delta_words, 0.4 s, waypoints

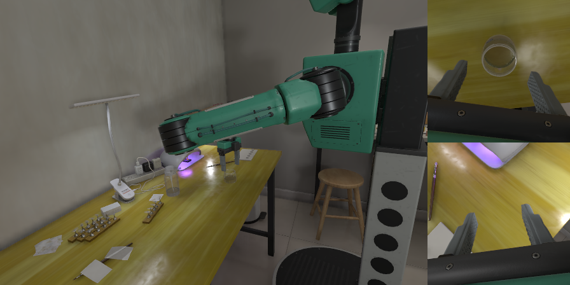R 58 348 1401, -64 71 -31, -43 0 90, 60. L 46 401 965, 0 100 -1, 70 1 71, 82. Base. Camera 1234, -2 29 96, 100 7 0

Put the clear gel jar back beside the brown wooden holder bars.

R right 0 L left 5 down 51 away 5 tipaway 0 B500500500
